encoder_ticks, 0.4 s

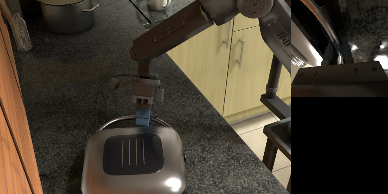R joints 36 35 93 42 61 -26, 411 -209 51, 33 48 -81, -44 -68 -58, 14. Camera 662 515 728, -27 -74 -61, -93 37 -4
2454,2443,3102,2522,2740,1752,14

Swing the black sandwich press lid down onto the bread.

2450,2444,3098,2517,2742,1761,40
